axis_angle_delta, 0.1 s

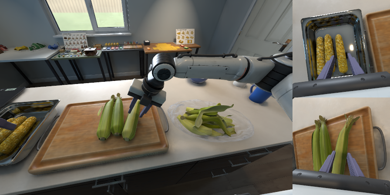R 465 -35 93, 23 32 -92, -30 -87 -38, 44. L 496 500 93, 24 -2 -97, -10 -100 0, 48. Base. Head -12 41. Camera 152 -17 453, 74 -16 -66, -21 -98 0

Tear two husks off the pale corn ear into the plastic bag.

right position: 0.2 0.4 -0.9; rotation: 0.58 -0.77 -0.26 0.2; gripper: 0.4
left position: -0.1 -0.8 5.0; rotation: 0.11 0.99 -0.08 0.2
base: 0.0 0.0 0.0
head: -0.1 -0.1
